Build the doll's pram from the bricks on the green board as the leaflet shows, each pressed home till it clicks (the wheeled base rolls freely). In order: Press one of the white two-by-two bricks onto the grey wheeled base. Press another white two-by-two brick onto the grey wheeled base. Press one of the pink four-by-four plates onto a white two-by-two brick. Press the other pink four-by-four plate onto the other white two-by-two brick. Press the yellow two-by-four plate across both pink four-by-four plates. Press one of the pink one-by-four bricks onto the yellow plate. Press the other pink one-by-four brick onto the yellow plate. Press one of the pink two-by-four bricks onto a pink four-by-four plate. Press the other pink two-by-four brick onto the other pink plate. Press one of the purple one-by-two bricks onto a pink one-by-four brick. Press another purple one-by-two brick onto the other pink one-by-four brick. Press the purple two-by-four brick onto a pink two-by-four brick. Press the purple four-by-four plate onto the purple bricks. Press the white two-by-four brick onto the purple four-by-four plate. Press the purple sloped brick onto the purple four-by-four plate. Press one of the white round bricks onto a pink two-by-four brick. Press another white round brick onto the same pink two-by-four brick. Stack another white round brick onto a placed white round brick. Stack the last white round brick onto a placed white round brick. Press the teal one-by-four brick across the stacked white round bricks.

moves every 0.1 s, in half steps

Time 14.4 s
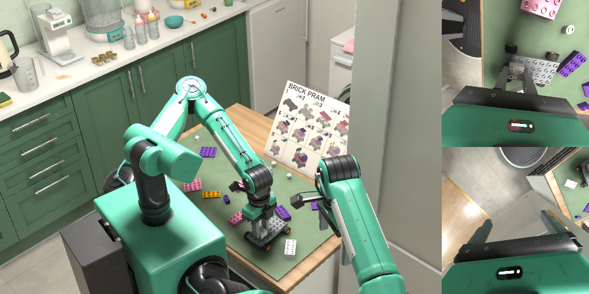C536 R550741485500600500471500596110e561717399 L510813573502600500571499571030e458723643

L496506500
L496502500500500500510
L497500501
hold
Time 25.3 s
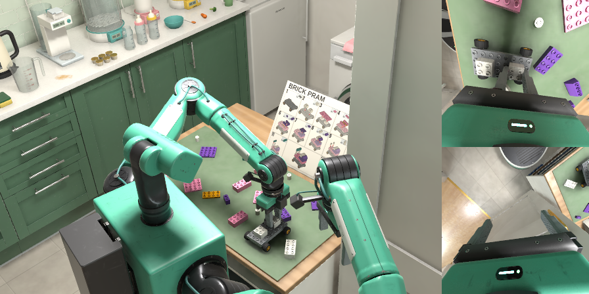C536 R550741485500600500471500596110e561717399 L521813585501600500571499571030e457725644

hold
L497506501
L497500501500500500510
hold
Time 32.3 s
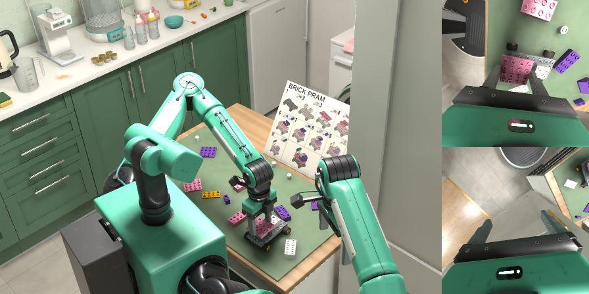C536 R550741485500600500471500596110e561717399 L510807573501600500570500571062e457720642

hold
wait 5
L496504502501502498500
L496508502
L496508500
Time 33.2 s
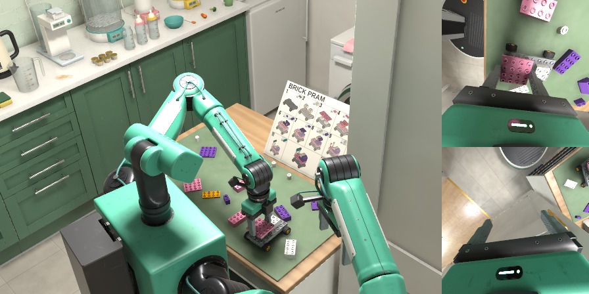C536 R550741485500600500471500596110e561717399 L509808573501600500571499571062e457720642

L498506499
L498506499
L497506501
L497508501
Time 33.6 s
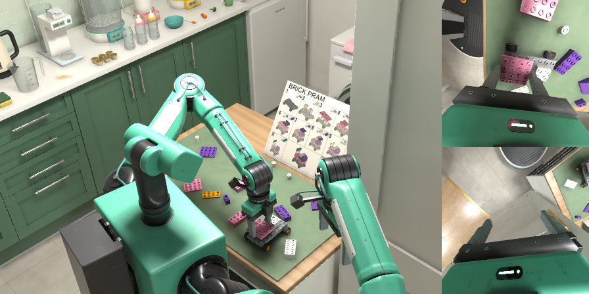C536 R550741485500600500471500596110e561717399 L510809573502600500571499571062e457721642

L496512500
L496514500
L496514502499502502500
hold
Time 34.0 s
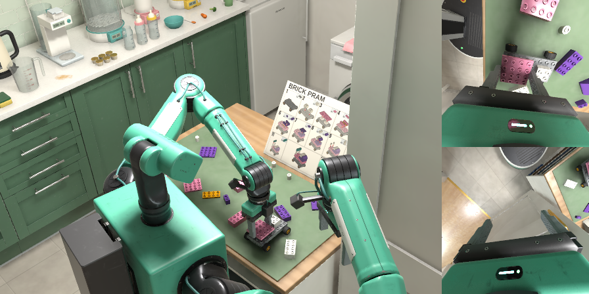C536 R550741485500600500471500596110e561717399 L510810573501600500571499570062e457721643

hold
L496512500500500500500
hold
hold
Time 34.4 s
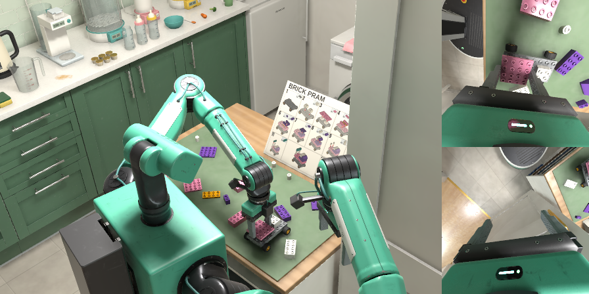C536 R550741485500600500471500596110e561717399 L509810573501600500571499570062e457722643

hold
L497506501e504498498
L497500501501500498510
hold
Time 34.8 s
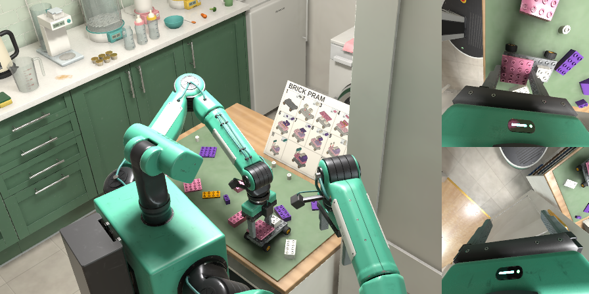C536 R550741485500600500471500596110e561717399 L510810573502600500571499570062e457721642

hold
L497500501500500500500
L497500501
hold
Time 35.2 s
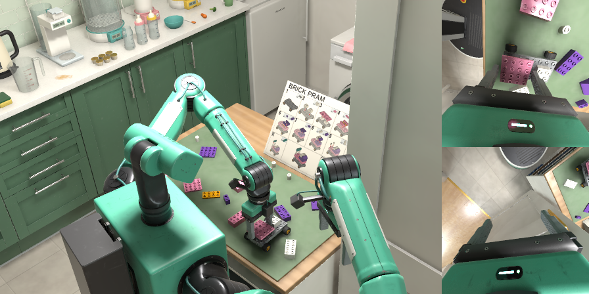C536 R550741485500600500471500596110e561717399 L510810573501600500571499570072e457721642

L496496500
L493480505500502500500
L485464514500504500500
L468468537498510499500
